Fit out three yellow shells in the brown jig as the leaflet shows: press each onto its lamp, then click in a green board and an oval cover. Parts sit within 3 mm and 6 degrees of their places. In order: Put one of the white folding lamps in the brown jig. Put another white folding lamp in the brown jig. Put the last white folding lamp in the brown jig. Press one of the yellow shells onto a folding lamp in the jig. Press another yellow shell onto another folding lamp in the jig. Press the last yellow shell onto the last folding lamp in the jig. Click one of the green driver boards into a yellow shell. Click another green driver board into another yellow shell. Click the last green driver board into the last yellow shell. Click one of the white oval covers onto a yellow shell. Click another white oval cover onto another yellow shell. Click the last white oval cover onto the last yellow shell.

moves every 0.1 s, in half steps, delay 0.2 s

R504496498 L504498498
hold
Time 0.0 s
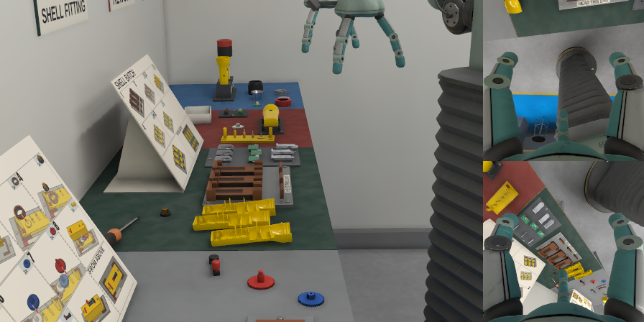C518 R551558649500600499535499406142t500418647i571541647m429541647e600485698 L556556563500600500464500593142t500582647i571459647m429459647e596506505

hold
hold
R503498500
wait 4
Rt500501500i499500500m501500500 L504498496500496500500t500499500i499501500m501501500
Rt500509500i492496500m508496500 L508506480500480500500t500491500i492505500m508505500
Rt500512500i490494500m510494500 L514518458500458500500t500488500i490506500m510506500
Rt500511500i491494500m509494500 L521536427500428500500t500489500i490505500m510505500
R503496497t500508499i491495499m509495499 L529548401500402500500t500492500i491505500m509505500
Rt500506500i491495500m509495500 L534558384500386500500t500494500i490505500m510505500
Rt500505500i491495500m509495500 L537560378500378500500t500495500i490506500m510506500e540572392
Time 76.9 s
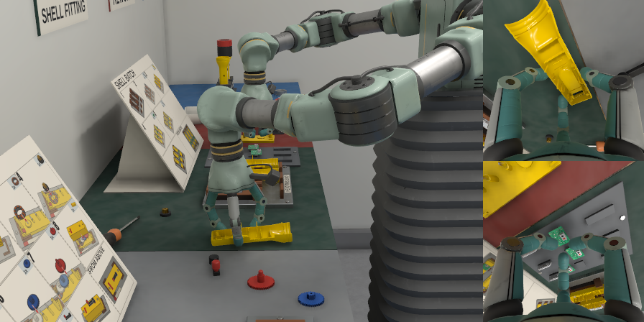C518 R507623668500600500545500411020t500482633i516509633m485509633e563556712 L494629525509600500500500400055t500537646i530482646m471482646e544562483

Lt500496499i500504499m500503500
L501498501i501503500
Lt500496499m500503500
Lt500494499i499504500m501504500
Lt500493498i498504499m502505499
Lt500494499
Lt500495499i499504499m501504499
Li500503500m500504500
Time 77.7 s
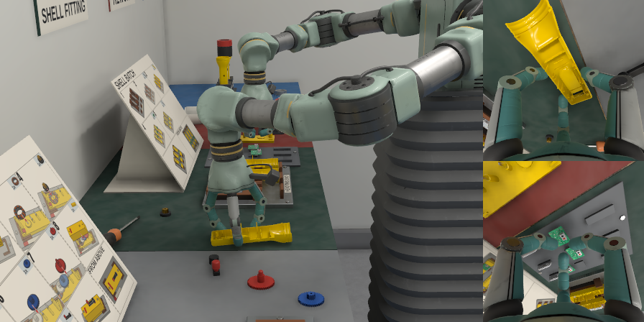C518 R507623668500600500545500411020t500482633i516509633m485509633e563556712 L493629525509600500500500400056t500538646i530482646m470482646e544562483

L503486500i501503500m499503500
L503466500t500495499
L502442513499502501500
L503424535500502503500
L502430568499502504500
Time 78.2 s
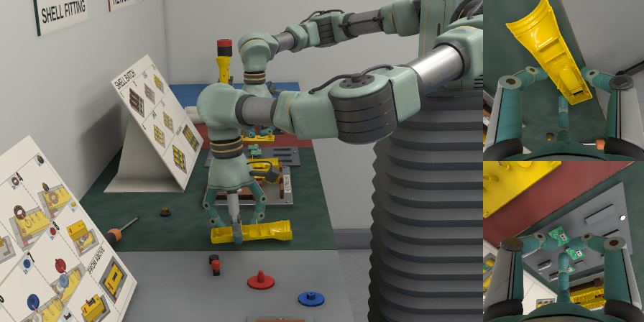C518 R507623668500600500545500411020t500482633i516509633m485509633e563556712 L493627525509600500500500400056t500538647i531483646m470482646e544561483

L502452600500502506500
L502476624500504506500
L502492639502504507500
L501496643500504508500e455520598
L502498641500504508500
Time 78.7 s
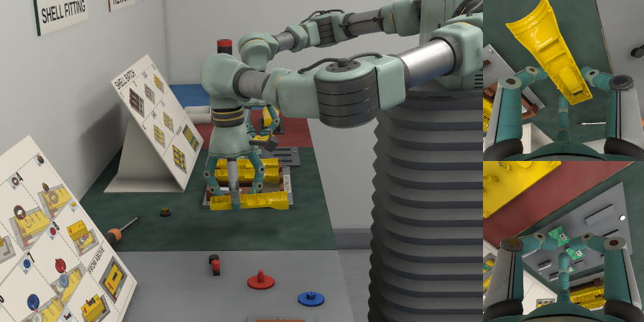C518 R507623668500600500545500411020t500482633i516509633m485509633e563556712 L493617542506600500498500400056t500538647i531483646m470482646e539556488

L504498640500504508500
L502498639500504508500
L502502622502502507500
L502512595502502507500
L502518559
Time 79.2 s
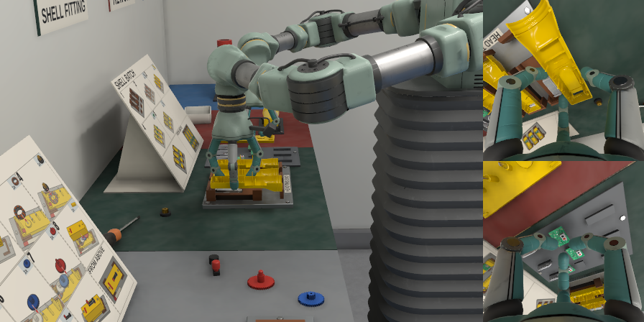C518 R507623668500600500545500411020t500482633i516509633m485509633e563556712 L493617570500600500495500400056t500538647i531483646m470482646e530559508

hold
hold
hold
hold
hold
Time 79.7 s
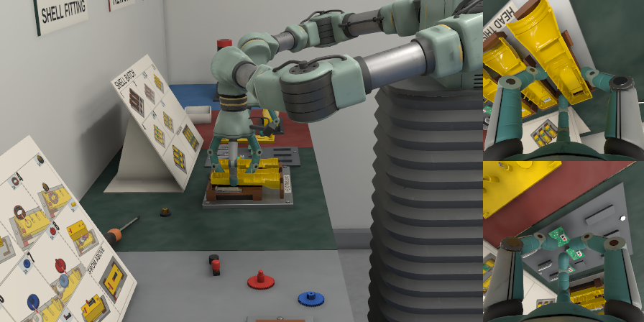C518 R507623668500600500545500411020t500482633i516509633m485509633e563556712 L492620581498600500495500400056t500538647i531483646m470482646e528561519

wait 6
L501500496504500498500
L500502494507500496500
L500508494511500494500
L498512496512500492500
L500516497
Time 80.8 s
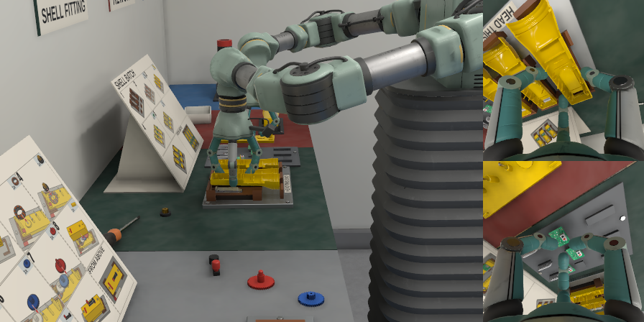C518 R507623668500600500545500411020t500482633i516509633m485509633e563556712 L492620580499600502495502400056t500538647i531483646m470482646e529562518

L500516497t500496500i500502500m500502500
L503512497t500499500i500501500m500501500
Lt500501500i501500500m499500500
Lt500502500i502499500m498499500
Lt500503500i503498500m497498500
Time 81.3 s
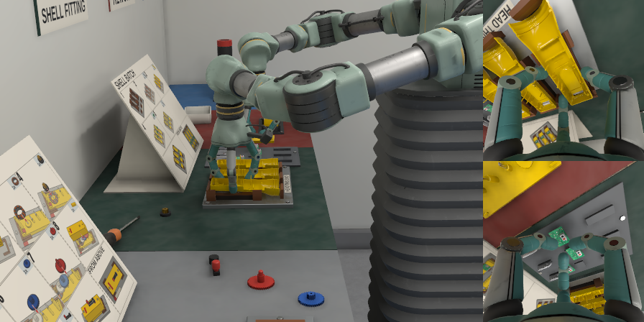C518 R507623668500600500545500411020t500482633i516509633m485509633e563556712 L492623580502600507495507400057t500539647i531482646m470482646e530565517

L501498499t500504500i504498500m495498500
Li505497500m494497500
Lt500501499m493497500
Lm493497500
Lm492497501
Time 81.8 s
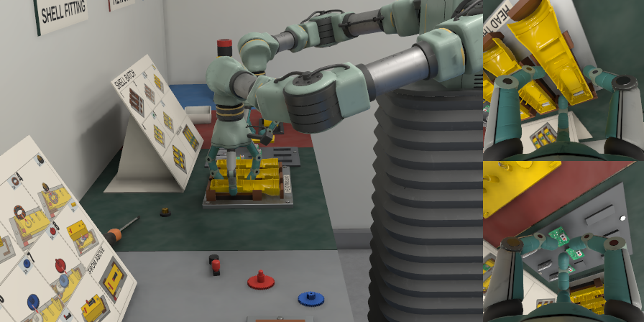C518 R507623668500600500545500411020t500482633i516509633m485509633e563556712 L492624580502600507495507400065t500543647i535480646m468480646e530565517

Li503499500m491497501
Lm490496501
Li504499500m489496501
Lt500500501i504499501m488496501
Lm487496501
Li505499501m486495501
hold
L499488501501500501500m485495501
L497472506504500501500i506498501m484495501
L491460516513500501500m483494501
L483460533526498502500i502499500m490497500
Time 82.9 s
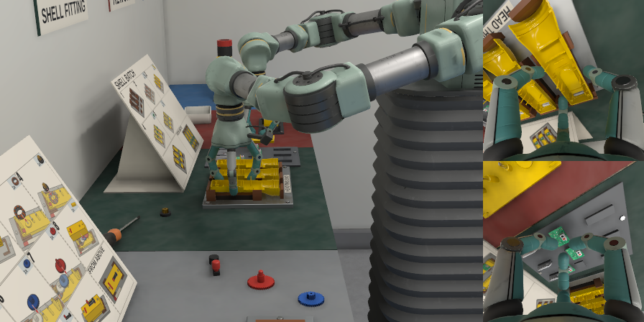C518 R507623668500600500545500411020t500482633i516509633m485509633e563556712 L492624580503600507495507400066t500543647i535479646m467480646e530565517

L482476540531498502500i498501500m505502500
L486498536528498502500m510504500
L492518526520500502500i497501500m510503500
L495530517t500492499
L499542513t500487499
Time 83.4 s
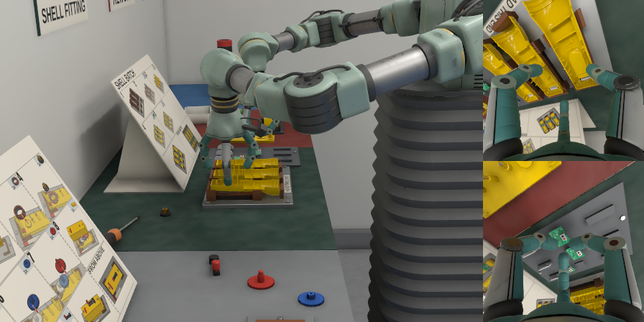C518 R507623668500600500545500411020t500482633i516509633m485509633e563556712 L489618586502598521496521402080t500550647i539478647m457477647e530566517

L499550513t500484499m501501500
L499554513t500482500
Lt500490500
Lt500498500
Lt500501501
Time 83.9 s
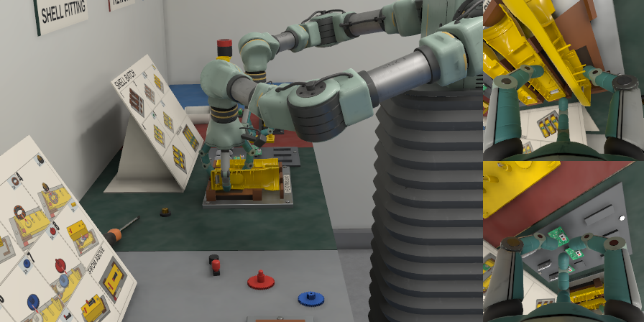C518 R507623668500600500545500410020t500482633i516509633m485509633e563556712 L488623588500597524495524403067t500540646i537478647m465479645e531570519

Lt500502500m498500501
Lt500503500i500501499m498501501
L507516498t500504501
L507520498t500504501
L506524497t500505502m498500502
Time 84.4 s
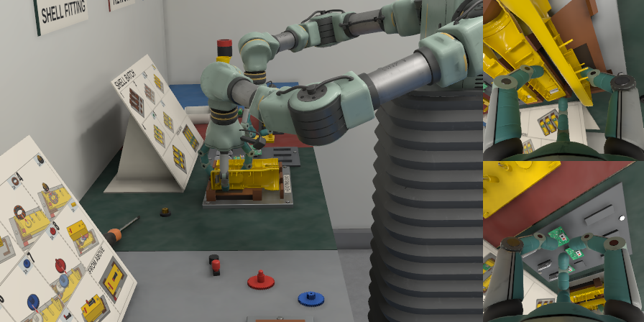C518 R508623668500600500545500411020t500482633i516509633m485509633e563556712 L488624588499597526495526404067t500539646i537478647m463478646e531571518

hold
Lt500506502i501500501m497501502
Lt500507502
Lt500508502
Lt500509502
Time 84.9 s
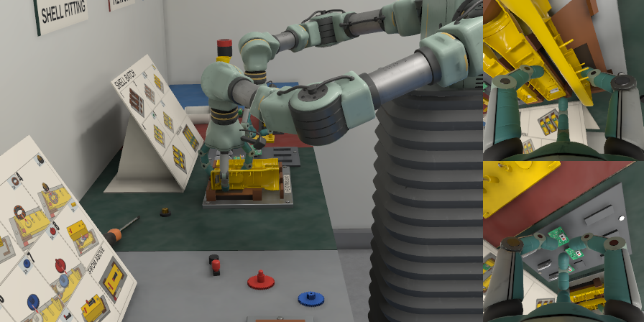C518 R508623668500600500545500411020t500482633i516509633m485509633e563556712 L488624588499597526495526404067t500539646i537478646m463478646e532571518

Lt500509502
Lt500510502
Lt500511502m496500502
L506520497
L506510497t500512502
L503500497
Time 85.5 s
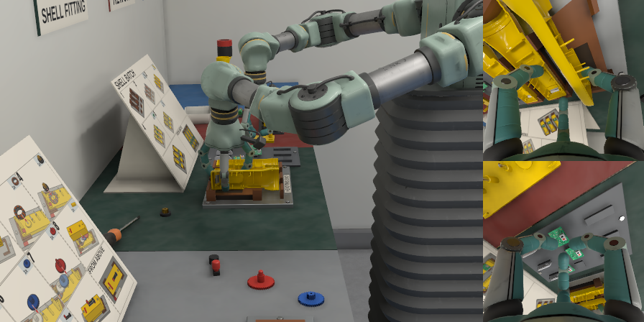C518 R508623668500600500545500411020t500482633i516509633m485509633e563556712 L488623588499597526495526403068t500540646i538478647m463479646e531571518

L503490497t500512502
L501482496t500511501
L501474496m502500499
L503474497t500503500
L503478497t500494499
